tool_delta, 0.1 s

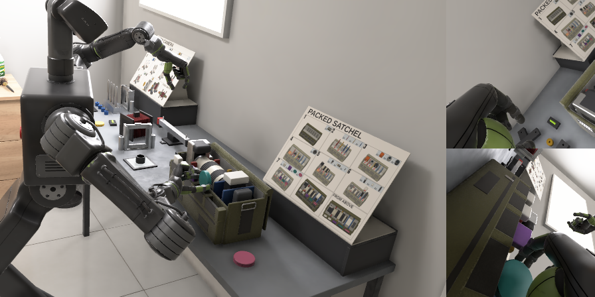R 13 662 1331, 89 1 46, -46 -11 88, 55, tips 15 9 125, 24 80 125, 6 79 125, -10 42 56, -22 41 51. L -109 452 1650, 17 99 1, -97 17 -14, 14, tips 15 -26 124, 15 -68 125, 6 -43 74, -10 -40 66, -22 -39 59. Base. Camera 814, 5 38 92, 99 -12 0

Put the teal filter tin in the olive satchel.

R505500500500500500485t501522498i499489499m499489498r500500500l500500500 L500500500500500500500t500499500i500500500m500500500r500499499l500500500 B500500500
